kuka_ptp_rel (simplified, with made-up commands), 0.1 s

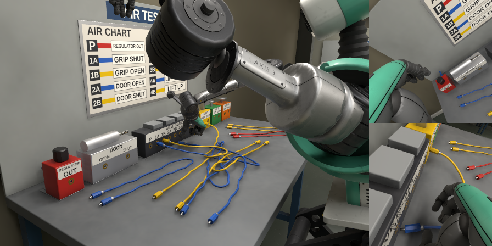R joints 107 22 -112 76 -115 95 -21, 639 -191 41, 38 -2 -92, -11 -99 -2, 20, tips 17 22 107, 17 72 108, 7 44 75, -10 40 66, -22 39 60. L joints 132 46 -61 86 84 -115 38, 470 239 487, 0 0 -100, -100 0 0, 96, tips 15 12 123, 21 -106 124, 4 -106 125, -13 -107 122, -28 -104 102. Torso joints 199. Base. Camera 39 727 404, 54 -80 -27, -83 -56 0

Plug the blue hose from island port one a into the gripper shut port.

R: PTP_REL {A1 0.04, A2 0.29, A3 -0.19, A4 0.43, A5 -0.48, A6 -0.80, A7 -0.77}
R: GRIP(18.9)
R: SET_thumb({thumb_x 0.5, thumb_y 2.5, thumb_z 0.0})
R: SET_index({index_x 0.4, index_y -2.2, index_z -0.2})
